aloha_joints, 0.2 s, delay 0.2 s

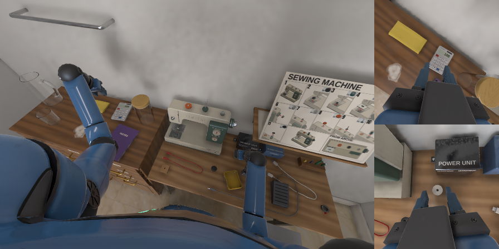R joints 4 -5 103 5 -66 -10, 525 -225 92, 54 5 -84, 9 -100 0, 46. L joints 40 40 90 9 -100 -14, 588 598 358, 46 19 -87, 37 -93 0, 36. Torso joints 689. Base. Camera 102 15 886, 57 12 -81, 20 -98 0
[0.700, 0.691, 1.569, 0.158, -1.754, -0.249, 0.39, 0.064, -0.085, 1.805, 0.095, -1.156, -0.169, 0.49, 0.689, 0.000, 0.000, 0.000]

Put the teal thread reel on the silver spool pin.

[0.700, 0.691, 1.570, 0.158, -1.755, -0.249, 0.39, 0.057, -0.048, 1.653, 0.094, -1.050, -0.172, 0.49, 0.689, 0.000, 0.000, 0.000]
